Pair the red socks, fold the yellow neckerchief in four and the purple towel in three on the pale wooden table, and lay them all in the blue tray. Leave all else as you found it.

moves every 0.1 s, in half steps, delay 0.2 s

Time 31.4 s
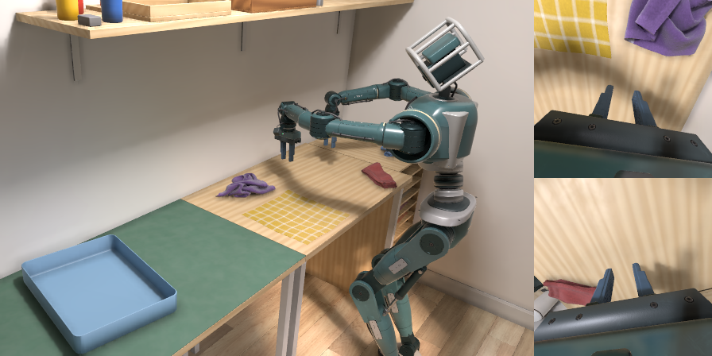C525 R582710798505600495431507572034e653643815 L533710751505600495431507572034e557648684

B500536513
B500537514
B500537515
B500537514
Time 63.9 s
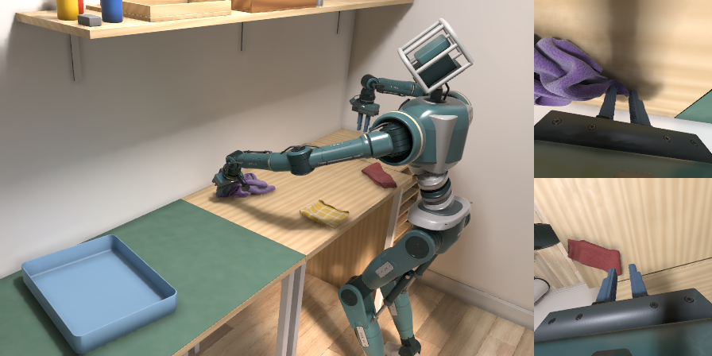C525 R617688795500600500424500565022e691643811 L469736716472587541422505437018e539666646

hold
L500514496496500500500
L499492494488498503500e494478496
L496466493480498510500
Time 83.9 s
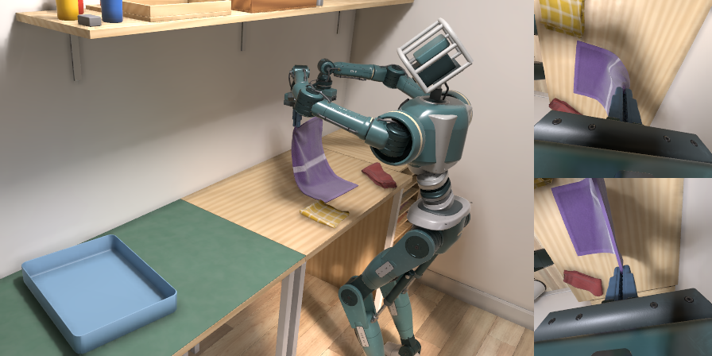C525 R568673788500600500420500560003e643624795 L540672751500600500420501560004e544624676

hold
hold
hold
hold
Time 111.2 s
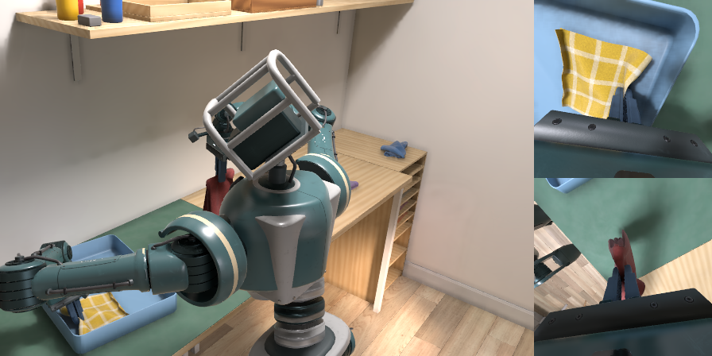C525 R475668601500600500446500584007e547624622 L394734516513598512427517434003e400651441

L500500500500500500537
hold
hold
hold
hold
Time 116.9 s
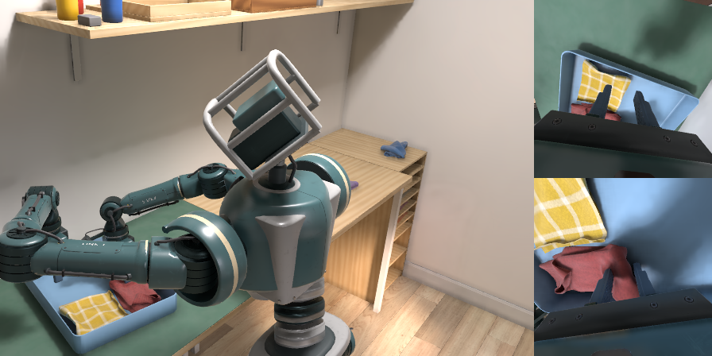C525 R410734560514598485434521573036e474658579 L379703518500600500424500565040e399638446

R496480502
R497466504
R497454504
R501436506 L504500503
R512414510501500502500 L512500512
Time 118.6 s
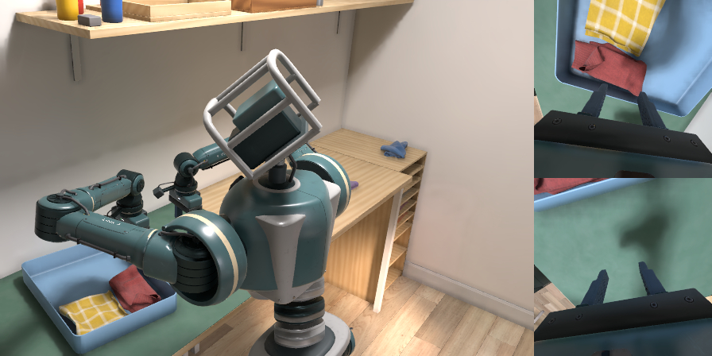C525 R452708595497600502432497573054e521631621 L422705555496600503424495565054e404637482

R592498569503492501500 L589506577
R585500565503492501500 L583504573503500501500
R576500556503492501500e595510489 L576504565
R560500544502494499500 L558504550501500502500
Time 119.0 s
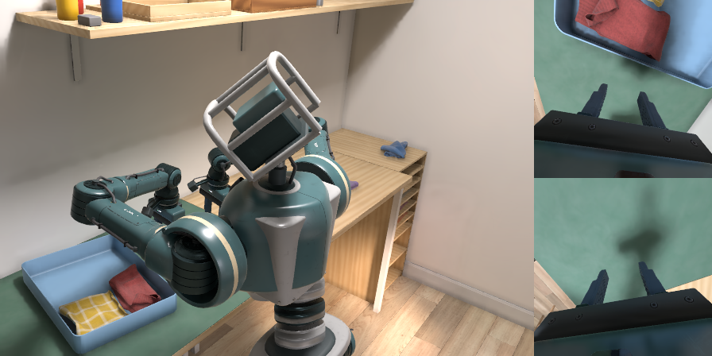C525 R473708610494600505428493569054e548634624 L442707573495600504424493565054e415639503

R538500528502496499500 L536502532
R517500512 L515502513
L504500503
R498500501
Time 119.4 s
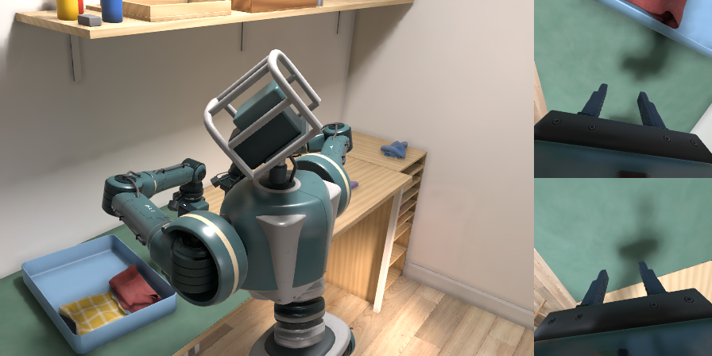C525 R487708620493600506425491565054e564636621 L455708584493600505424492565054e427640514

hold
hold
hold
B500499500
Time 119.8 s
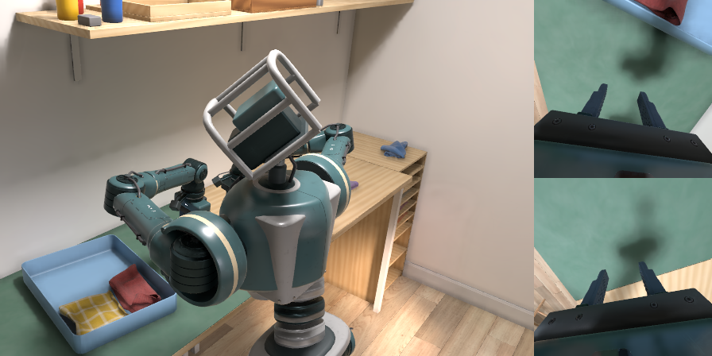C525 R487708621494600506424491565054e564636621 L456708585494600505424492565054e427641515

B499496500
B498493500
B496490500
B495488500
B495485500
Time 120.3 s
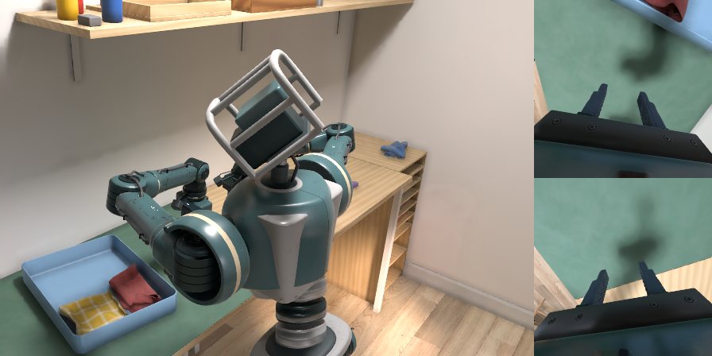C525 R489708622494600506425491565054e566636622 L458708586494600505424492565054e428641516

B494482500
B493478501
B492476501
B491474500
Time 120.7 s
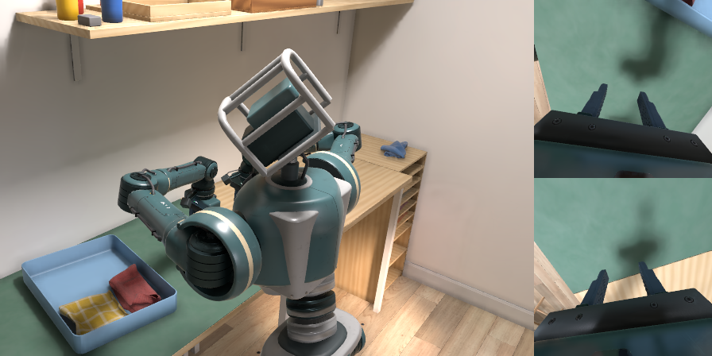C525 R495708626494600506424491565054e571636626 L464708590494600505424492565054e434641520

B490472500
B490469500
B490468500
B489466501
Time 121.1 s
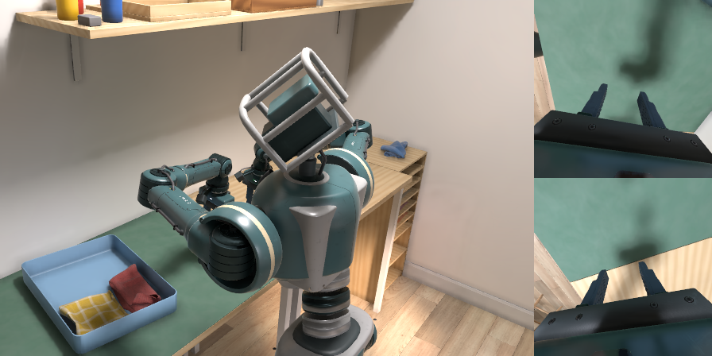C525 R505708634494600506424491565054e581636633 L474708597494600505424492565054e444641526

B488465501
B487464500
B487463500
B488462500
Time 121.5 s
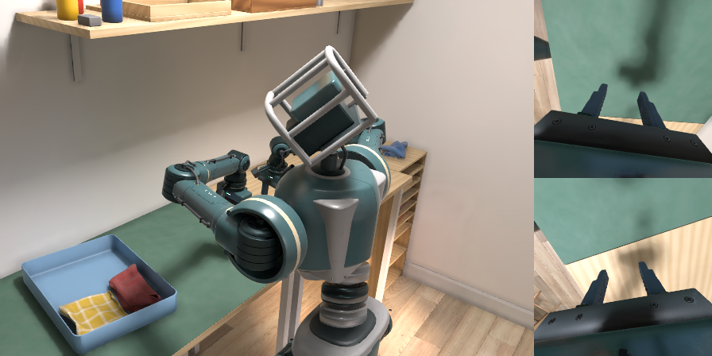C525 R518708643494600506424491565054e594636643 L487708607494600505424492565054e457641536

B488462501
B487462501
B487462500
B487462500
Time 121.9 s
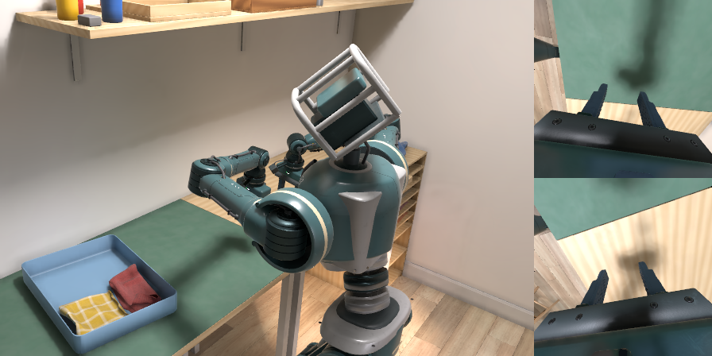C525 R532708654494600506424491565054e608636653 L501708617494600505424492565054e471641546

B487463501
B487463501
B488464500
B489465500
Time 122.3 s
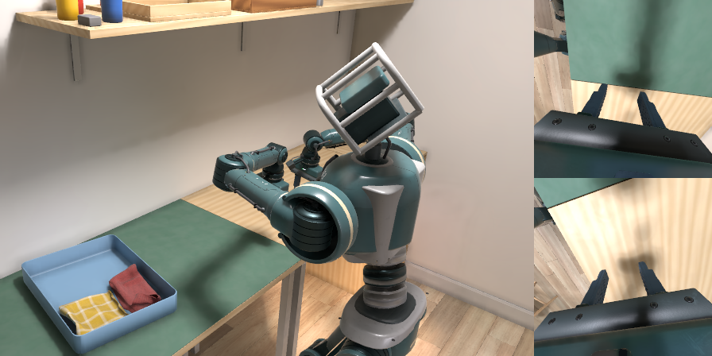C525 R547708664494600506424491565054e622636663 L516708627494600505424492565054e486641556

B489467500
B489469500
B490470501
B491472501
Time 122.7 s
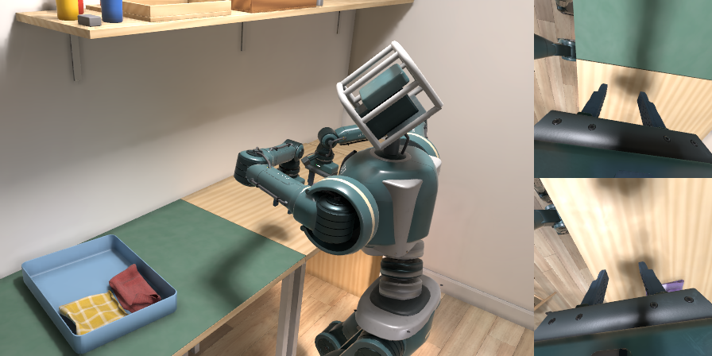C525 R560708673494600506424491565054e636636673 L529708637494600505424492565054e499641566

B492475500
B493478500
B493480500
B494483500
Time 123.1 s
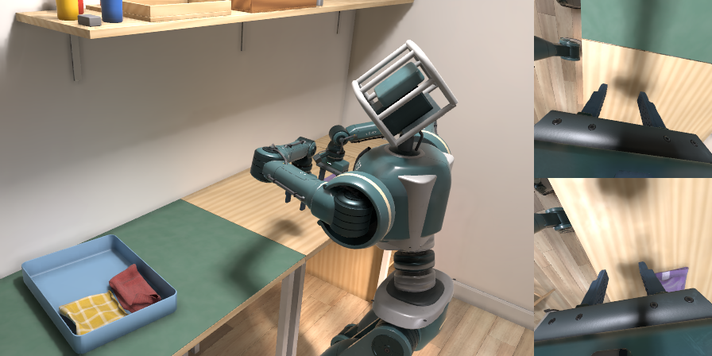C525 R570708681494600506424491564054e646636681 L539708644494600505424492564054e510641573

B495485500
B496488500
B497491500
B498495500
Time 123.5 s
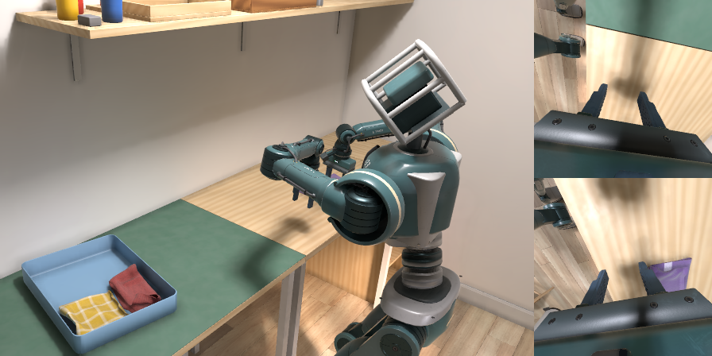C525 R576708685494600506424491564054e653636686 L545708649494600505424492564054e516641578

hold
B500498500
B502495500
B503491500
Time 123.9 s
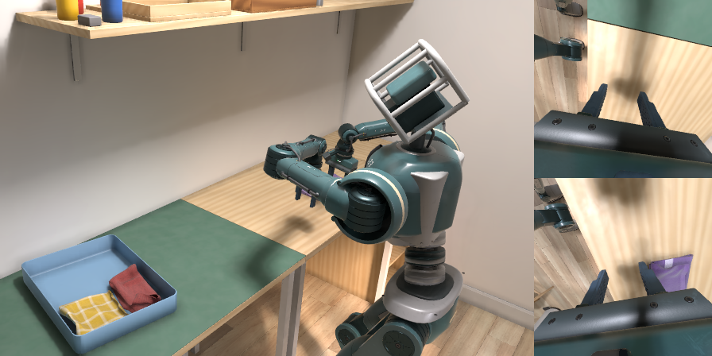C525 R578708686494600506424491564054e655636687 L547708650494600505424492564054e519641580

R501500502 B503486500
B504482500
B506479500
B507476500
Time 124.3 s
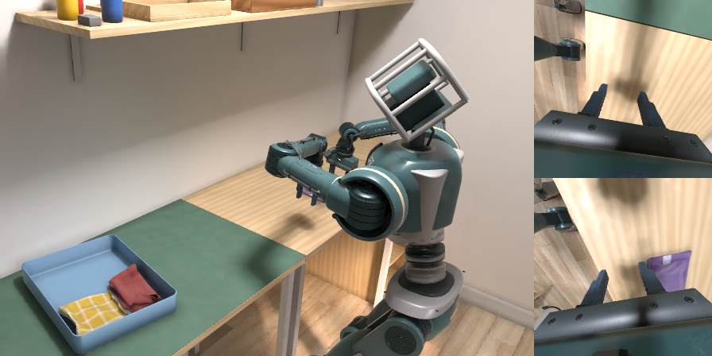C525 R580708691494600506424491564054e656636691 L549708654494600505424492564054e520641583

B507472500
B507470500
B508468500
B509466500
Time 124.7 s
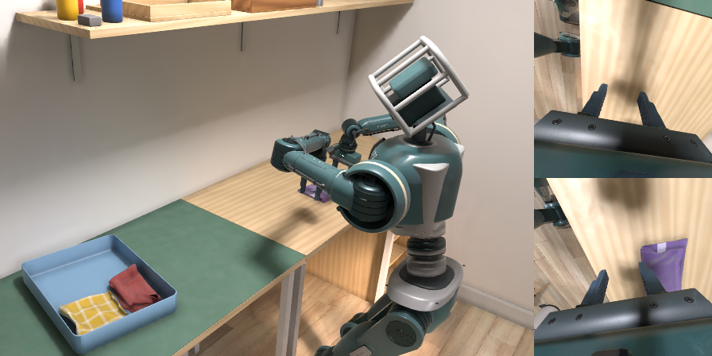C525 R584708702494600506424491564054e660636701 L553708665494600505424492564054e524641594

B510464499
B510463499
B509463500
B509463500
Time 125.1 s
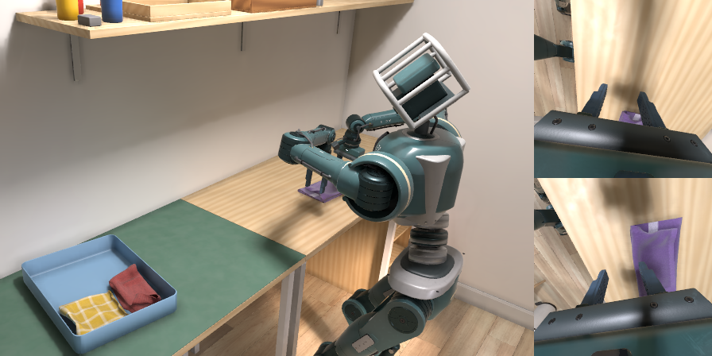C525 R590708717494600506424491565054e666636716 L559708681494600505424492565054e530641608

B510463500
B510464500
B509466500
B508468499
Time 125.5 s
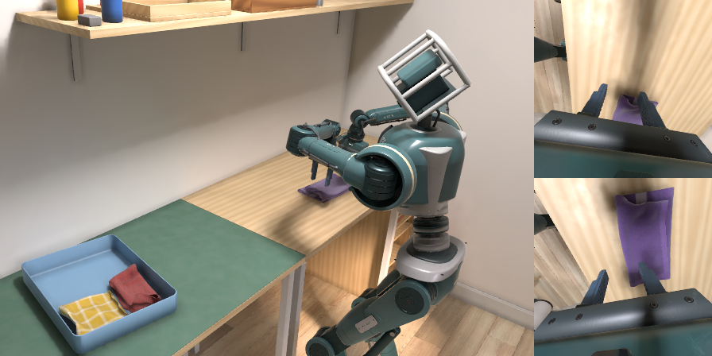C525 R596708733494600506424491565054e672636732 L565708697494600505424492564054e536641625

B507470499
B507472500
B507475500
B506479500
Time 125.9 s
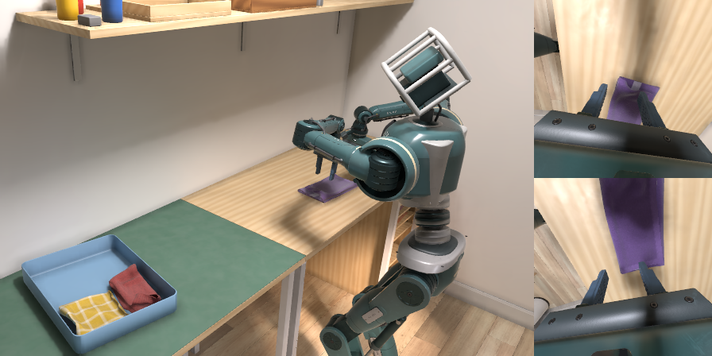C525 R601708747494600506424491565054e678636746 L570708710494600505424492565054e541641639

B504483500
B503486500
B503490500
B502494500
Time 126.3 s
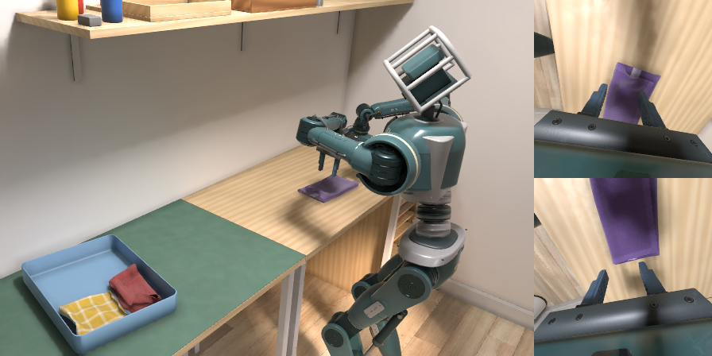C525 R605708755494600506424491565054e682636755 L574708719494600505424492565054e545641648

hold
hold
R501538493 L501538497
R502578486 L501578497
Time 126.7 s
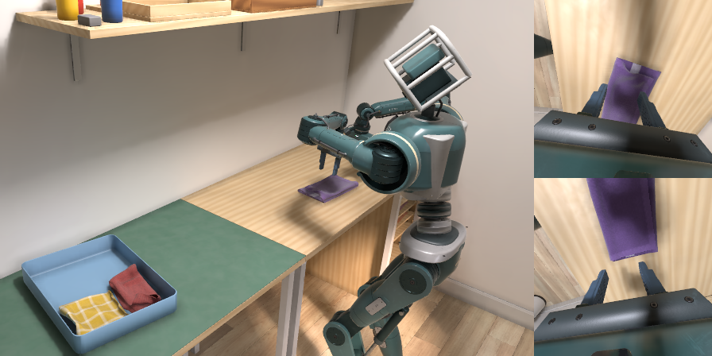C525 R605708757494600506424491565054e683636758 L574708721494600505424492565054e546641651

R501590484 L502590499500502500500
R502580486 L502580499
R502562490 L501562497e508530503
R500544496498502501500e484508503 L501546497e508518503
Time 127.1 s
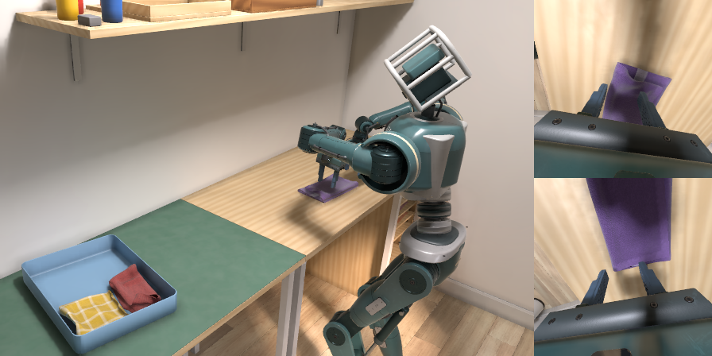C525 R606723754494600506424492565054e679639759 L575723720494600505425492565054e547648651

R499534498e486504503 L500536500
R502534499 L500534500
R502534499 L500534500
R499528503e494518501 L498530501e506512499
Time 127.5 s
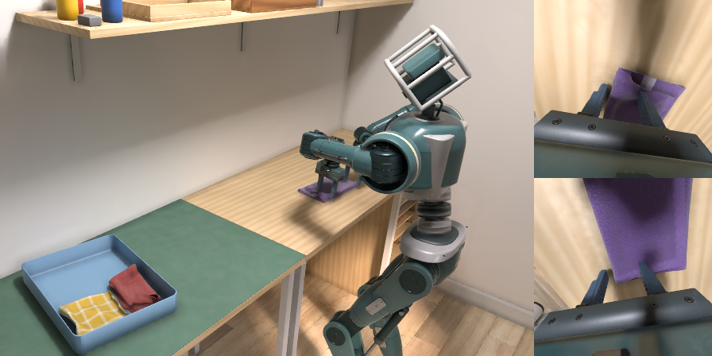C525 R606733753494600505425492565054e675642760 L575733720494600505425492565054e549654652

R495518504e496516500 L496520502e504508500
R491510509500500500460 L492514506498500501460
R488510512500500500460 L488514508497500499460
R488510512499500498460 L487512509498500496460
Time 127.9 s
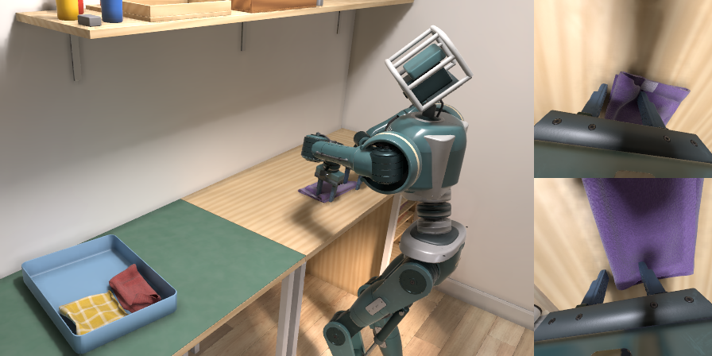C525 R605737754493600506425491565054e674645760 L574737721493600507425490565054e550657652

R490508512 L485512510
R490508512 L483514511
R490510512 L484514508497500499500
R492510511498500496460 L487514506497500499490
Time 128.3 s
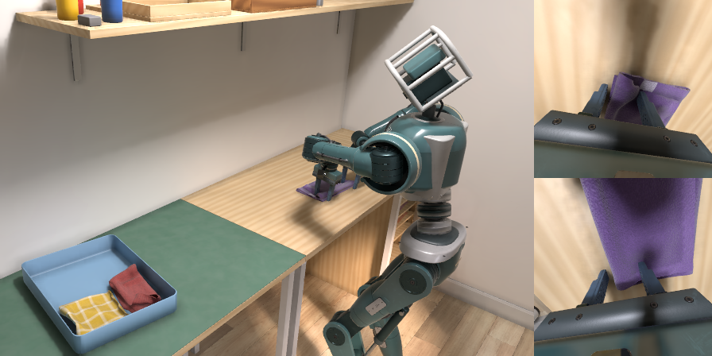C525 R603737756492599506425490565049e672645760 L572737723493599507425490565048e551657653

R496510506498500496490 L492514502496500497490
R503512501498500496490 L498514496496500497490
R504512498496500497490 L496516497496500497490
R503508501496500497490 L502512495496500495490
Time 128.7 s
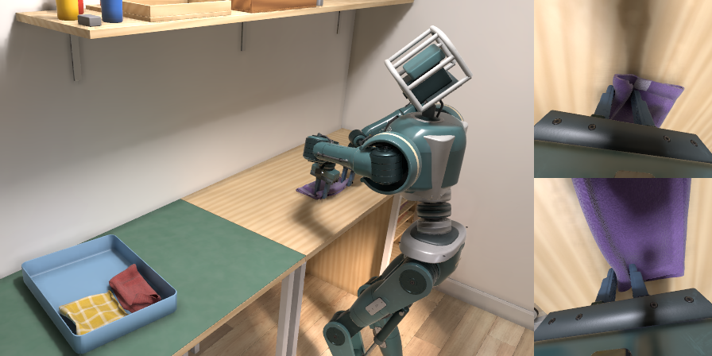C525 R601737758492599507425490565025e670645761 L570736725492599507425489566027e552658653

R507488496494500492491 L502490495492500493490
R506464499492500488492 L503466496488500490491
R501442502491500491493 L500446500490500489493
R495428504492500493494 L495430504494500492494
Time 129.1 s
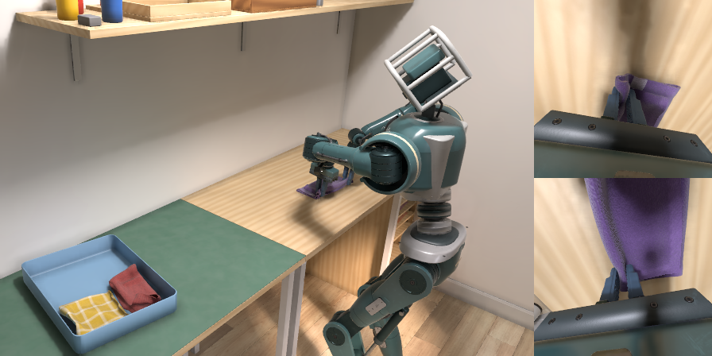C525 R601735758495600504425494565011e670645761 L570734725495600504425494566012e552657653

R487414509496500495495 L487414509496500495495e496452500
R476400510498500496495 L476398510499500498495e489444501
R462400494499500498495e478466500 L462398494500500500495e477442485
R449408474e462462501 L450408471
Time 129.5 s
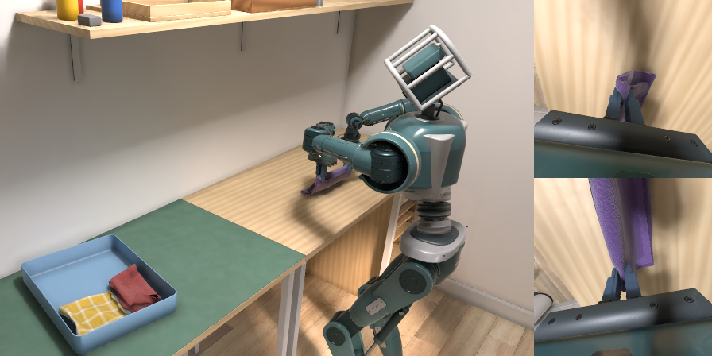C525 R599717759499600500425500566009e671640760 L568717726500600500425500566009e551650654

R439422452e446462500 L438422450
R434438434 L433436435
R432444429 L432444429
R431448427 L431448427
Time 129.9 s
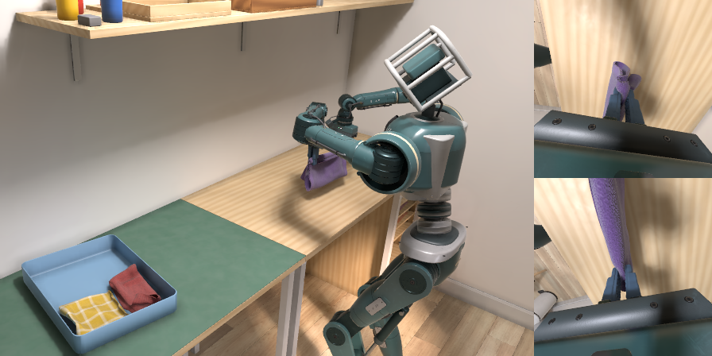C525 R587698752500600500425500566009e663632760 L556698719499600501425499566009e541638647

R438452432 L438452432e458470432
R444458441 L444456441e467472438
R458468456 L457468454e477484453
R472480469 L472480469e486492471
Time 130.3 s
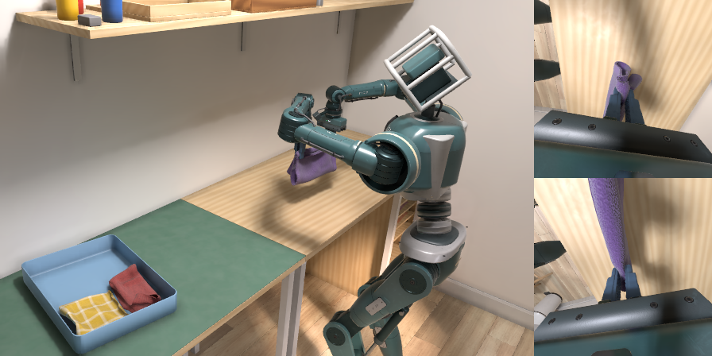C525 R572687736500600500425500566009e647626758 L541686703500600501425499566009e529632630

R486490485 L486490485e494496487
Le499498498
hold
hold
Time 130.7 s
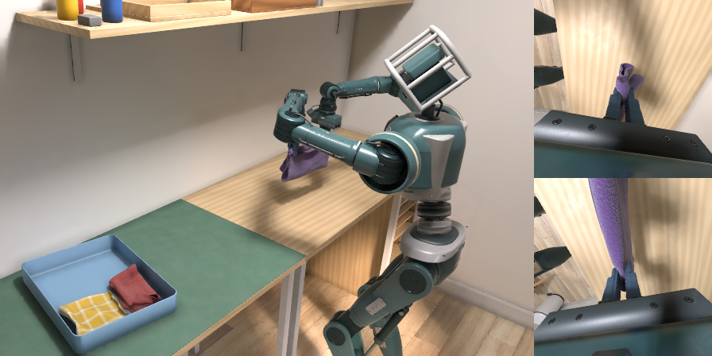C525 R567683730500600500425500566009e639623755 L536682697500600500425500566009e525629623

hold
hold
hold
R501502502
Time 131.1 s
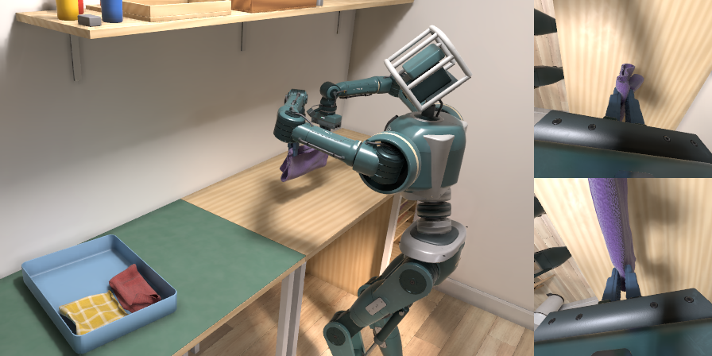C525 R567683730500600500425500566009e639623755 L536682697500600500425500566009e525629623

hold
hold
hold
hold
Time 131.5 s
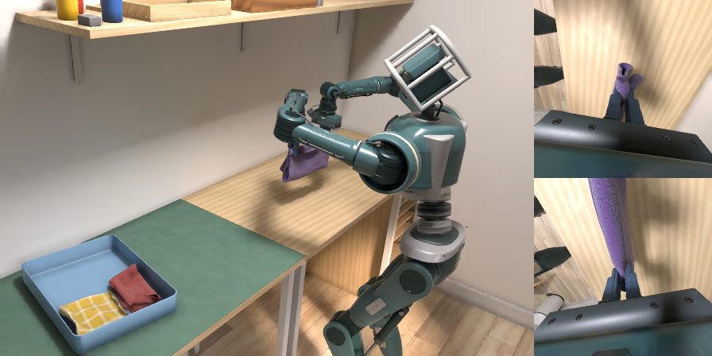C525 R567683731500600500425500566009e639623755 L536682697500600500425500566009e525629623

hold
B499502500
B498506500
B497511500
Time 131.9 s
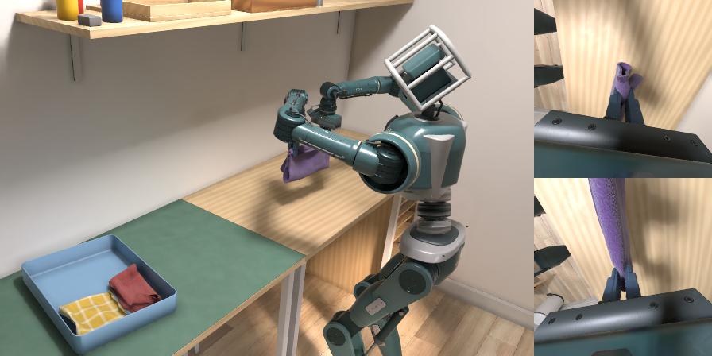C525 R567683731500600500425500566009e639623755 L536682697500600500425500566009e525629623

B495516500
B493520500
B492523500
B492526500
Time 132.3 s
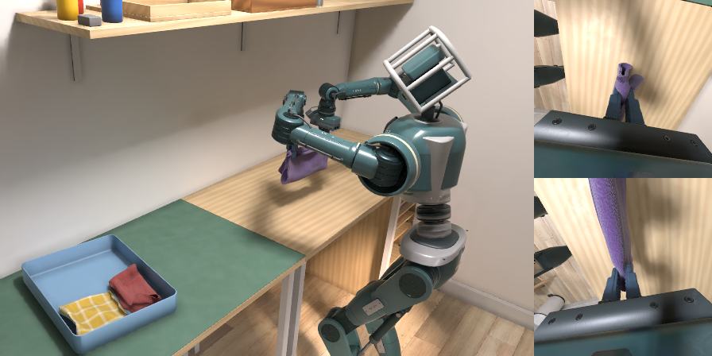C525 R565683725500600500425500566009e637623751 L534683692500600500425500566009e524629618

B491529500
B490532500
B489534500
B489535500
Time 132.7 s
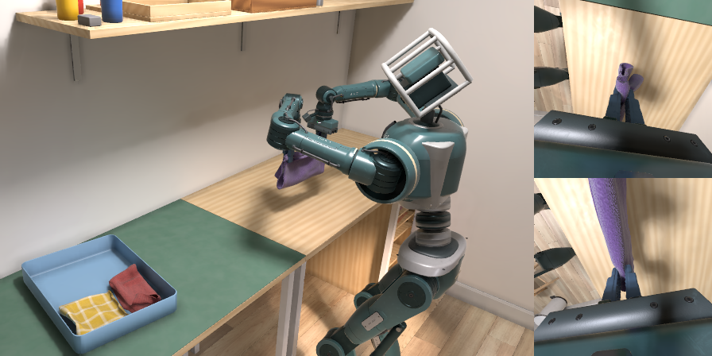C525 R561683713500600500425500566009e634623739 L530683680500600500425500566009e520629607

B488536500
B488537500
B488537500
B488536500
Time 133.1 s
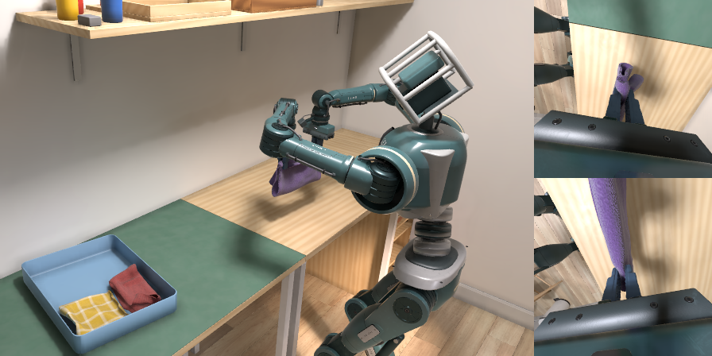C525 R556683697500600500425500566009e629623724 L525683664500600500425500566009e515629591

B489535500
B489534500
B490531500
B491529500
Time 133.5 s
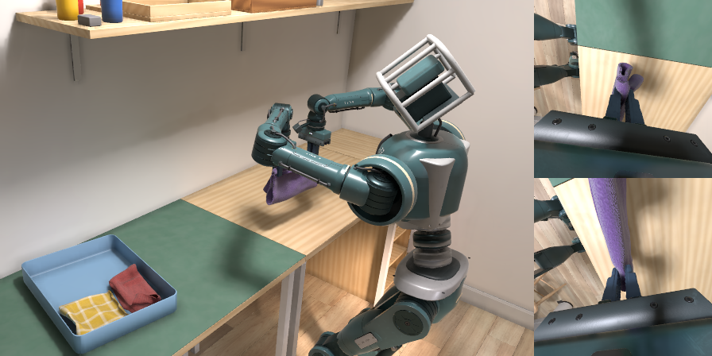C525 R551683681500600500425500566009e623623707 L520682648500600500425500566009e510629575

B492526500
B493522500
B494519500
B495515500
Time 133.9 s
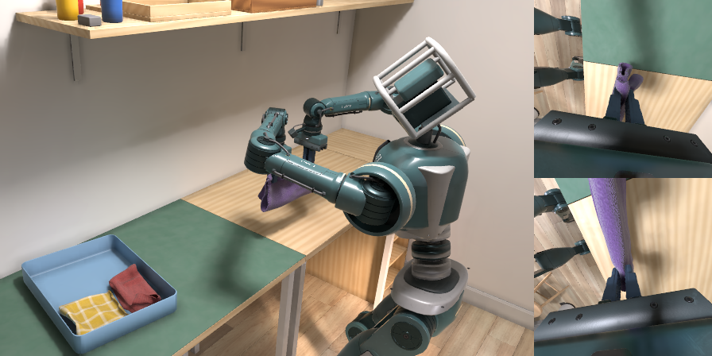C525 R547683668500600500425500566009e619623694 L516682635500600500425500566009e506629562

B496511500
B498506500
B499503500
B500502500
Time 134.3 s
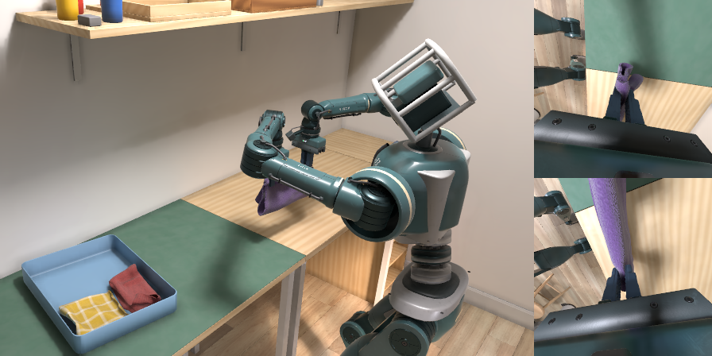C525 R545683662500600500425500566009e617623687 L514682629500600500425500566009e504629555

B502504500
B504508500
B505512501
B505515501
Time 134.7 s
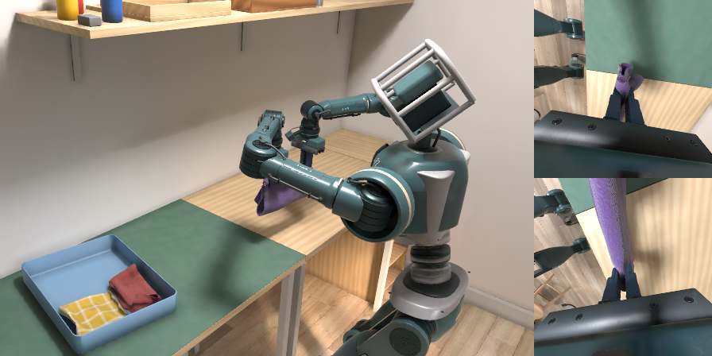C525 R544683662500600500425500566009e616623686 L513682628499600500425500566009e503629554

B506517500
L500500500 B508520500
B509523500
B510526500
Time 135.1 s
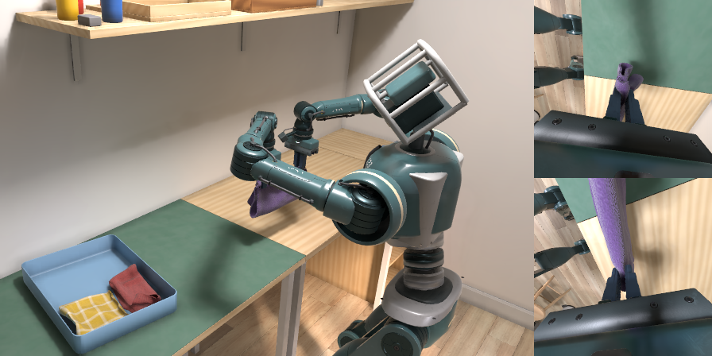C525 R538683657500600500425500566009e610623683 L507682624499600500425500566009e497629550

B511528500
B512530500
B513532500
B513534501
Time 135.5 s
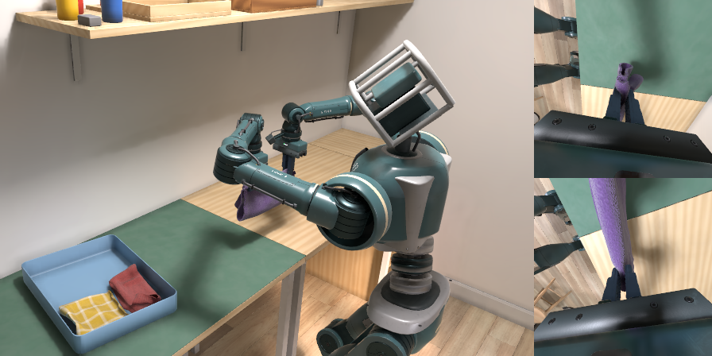C525 R527683650500600500425500566009e600623676 L496683617500600500425500566009e487629544

B514535501
B514536500
B515537500
B515537500
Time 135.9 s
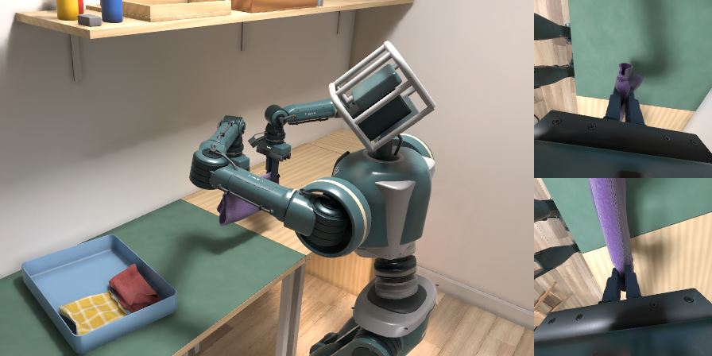C525 R513683641500600500424500566009e587623668 L482682608500600500425500566009e474629535

B515538500
B515538501
B515538501
B515538500
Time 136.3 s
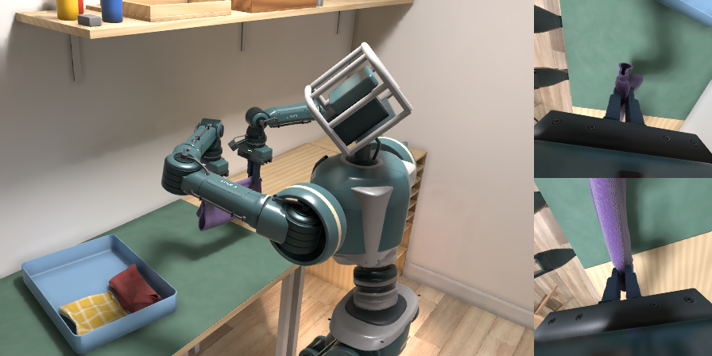C525 R498683632500600500424500566009e571623658 L467683599500600500425500566009e459629525

B515538500
B514537500
B514536500
B513534501
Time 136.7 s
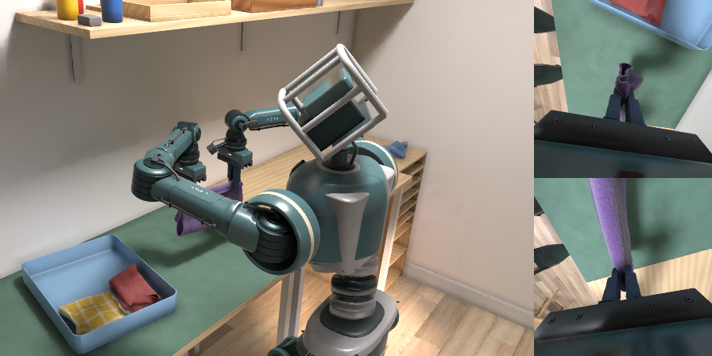C525 R483683622500600500424500565009e556623648 L452683588500600500425500566009e443629515

B513532501
B512530500
B511529500
B510526500
